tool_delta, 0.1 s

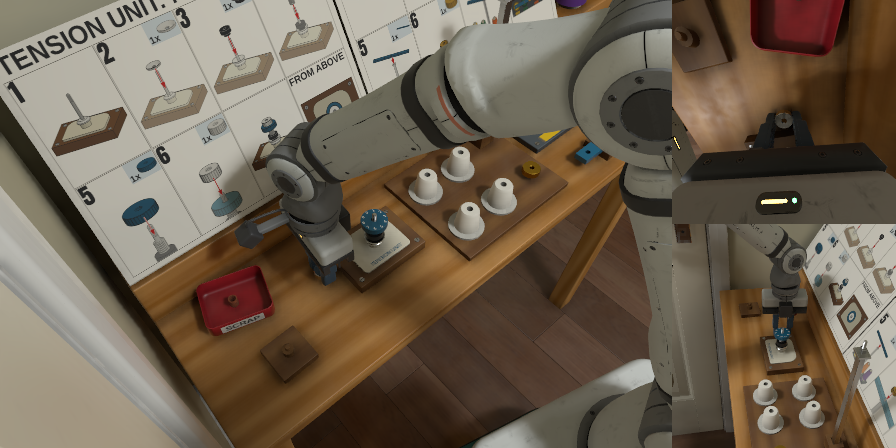R -57 663 416, 1 100 0, -54 0 84, 24. Camera 676, -4 80 60, 100 6 0

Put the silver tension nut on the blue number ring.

R500500496500500500493
